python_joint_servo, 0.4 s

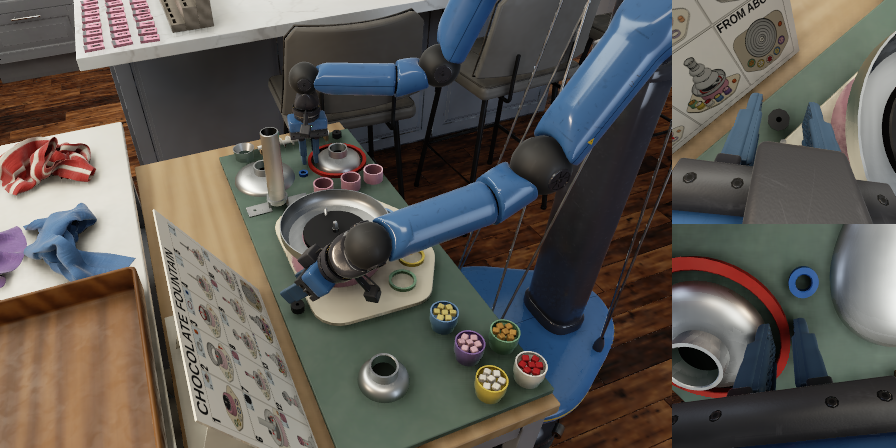R joints 19 14 80 0 -93 81, 498 -362 37, 1 0 -100, 98 -17 1, 20. L joints 1 26 59 36 -62 -62, 683 113 85, 43 -51 -74, -77 -64 0, 41. Torso joints 687. Base. Camera 845 814 835, -25 -72 -64, -93 36 -3
right.servo_j([0.338, 0.241, 1.390, 0.001, -1.625, 1.408])
right.gripper.move(0.020)
left.servo_j([0.024, 0.462, 1.033, 0.635, -1.084, -1.086])
left.gripper.move(0.041)
torso.move(0.687)
base.move(0.000, 0.000, 0.000)

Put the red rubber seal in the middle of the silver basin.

right.servo_j([0.337, 0.249, 1.357, 0.001, -1.602, 1.409])
right.gripper.move(0.000)
left.servo_j([0.024, 0.461, 1.034, 0.634, -1.084, -1.085])
